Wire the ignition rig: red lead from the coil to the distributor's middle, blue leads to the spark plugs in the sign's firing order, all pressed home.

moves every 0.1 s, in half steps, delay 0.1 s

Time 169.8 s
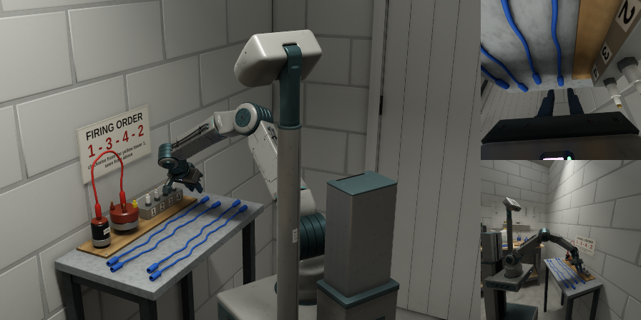C519 R455690726531576558412500547025e505608654

R524546546
R523550544
R518546533
R511536520
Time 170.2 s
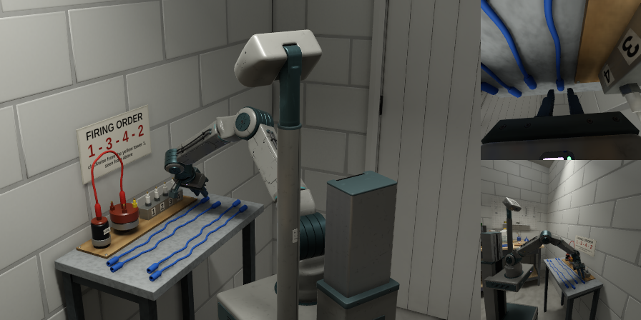C519 R461701735531576557412500547025e506615659

R503518506
R502504501
R500500500
hold
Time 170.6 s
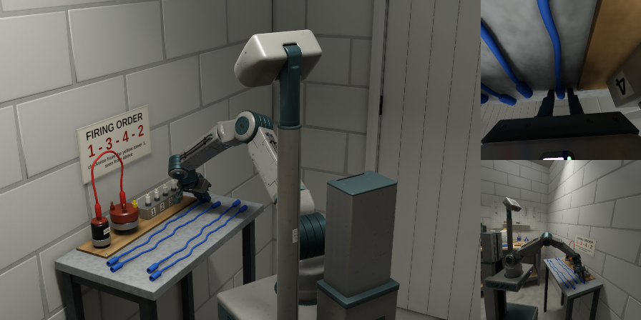C519 R462704737531576558412500547025e505616660

R500500500500500500475
hold
hold
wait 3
R500496500
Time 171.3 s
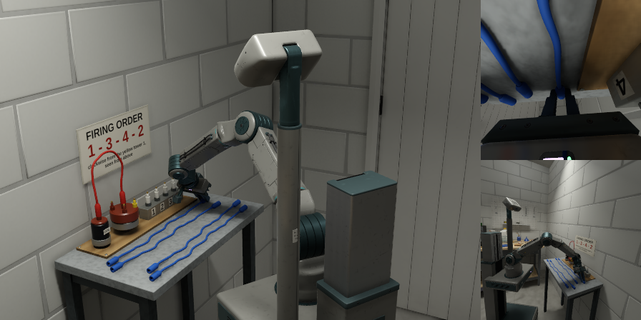C519 R462704737531576558412500547016e505616660

R498478499499504506500
R498456496494510515500
R496444495488518525500e537478501
R491444495484524535500
